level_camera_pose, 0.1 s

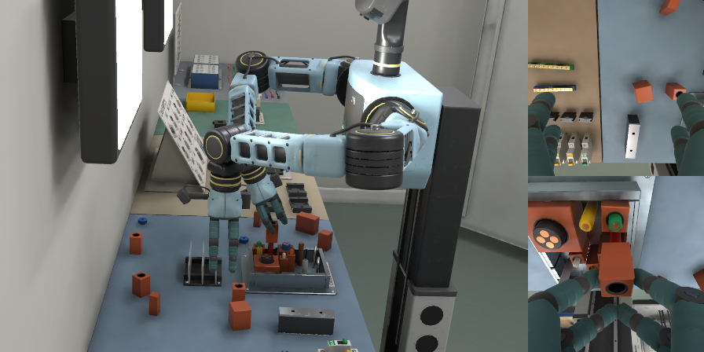R 78 718 1542, 45 89 3, -6 -1 100, 23, tips 19 -19 130, 19 20 131, -19 6 127, -19 -5 126. L -43 621 1194, 0 100 0, -6 0 100, 112, tips 19 66 131, 19 -66 131, -19 -66 131, -19 66 131. Base. Camera 1722, 2 36 93, 100 -6 0
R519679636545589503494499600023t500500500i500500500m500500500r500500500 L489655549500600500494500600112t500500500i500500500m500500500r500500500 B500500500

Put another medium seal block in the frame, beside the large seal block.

R519681636545589503494499600008t500516494i500474488m500490495r500508495
